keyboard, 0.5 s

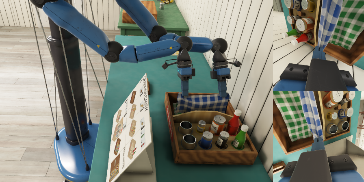R 250 623 904, 11 93 -34, -1 -34 -94, 2. L 430 624 906, 16 88 -46, 0 46 89, 2. Base. Camera 799, 2 57 82, 100 -4 0

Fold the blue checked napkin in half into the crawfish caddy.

R> f39 s14 k1 z3 L> a1 f39 s13 k1 z3
